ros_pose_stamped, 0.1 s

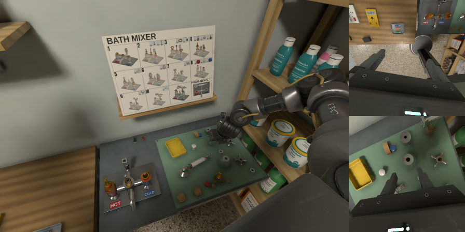R 502 -473 94, 41 -14 -90, -31 -95 0, 53. L 399 270 532, 0 0 -100, -39 -92 0, 110. Base. Head -27 43. Camera 123 -39 767, 65 -33 -69, -46 -89 0
right_pose: {position: {x: 0.5023, y: -0.4727, z: 0.0941}, orientation: {x: 0.963, y: -0.152, z: 0.218, w: 0.036}}
right_gripper: {position: 0.0532}
left_pose: {position: {x: 0.3991, y: 0.2701, z: 0.5316}, orientation: {x: 0.980, y: -0.199, z: 0.000, w: 0.001}}
left_gripper: {position: 0.1100}
base: {forward: 0.0000, left: 0.0000, turn_left: 0.000}
head: {pan: -0.476, tilt: 0.757}

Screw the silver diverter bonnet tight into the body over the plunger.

right_pose: {position: {x: 0.5330, y: -0.4964, z: 0.0849}, orientation: {x: 0.963, y: -0.152, z: 0.219, w: 0.034}}
left_pose: {position: {x: 0.3998, y: 0.2707, z: 0.5312}, orientation: {x: 0.980, y: -0.200, z: 0.000, w: 0.001}}
base: {forward: 0.0002, left: 0.0000, turn_left: 0.000}
head: {pan: -0.474, tilt: 0.758}
